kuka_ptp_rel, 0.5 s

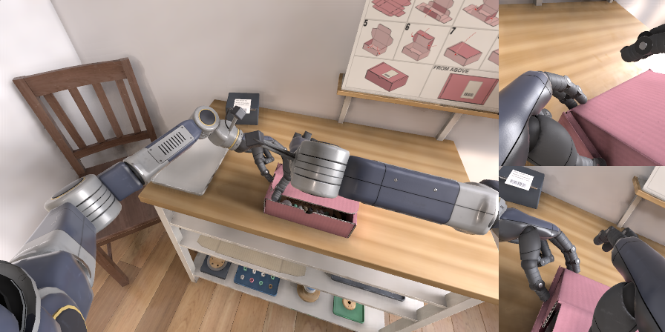R joints 20 85 -86 107 38 -86 101, 508 15 919, 20 25 -95, 97 -18 16, 96, tips 16 -37 106, 21 130 107, 4 130 108, -13 131 105, -31 125 83. L joints 32 65 -72 59 110 -63 4, 571 33 851, -46 -66 -60, -86 49 13, 68, tips 15 -6 125, 24 -89 125, 6 -90 126, -10 -41 66, -22 -39 59. Torso joints 473. Base. Head 12 46. Camera 112 17 1336, 68 14 -72, 21 -98 0

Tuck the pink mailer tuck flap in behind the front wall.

R: PTP_REL {A1 0.05, A2 -2.89, A3 -6.51, A4 -0.89, A5 -11.24, A6 2.52, A7 4.65}
L: PTP_REL {A1 0.09, A2 -0.05, A3 -0.04, A4 0.15, A5 -0.05, A6 0.05, A7 0.03}
L: GRIP(65.4)
L: SET_middle({middle_x 0.0, middle_y 2.2, middle_z -1.0})
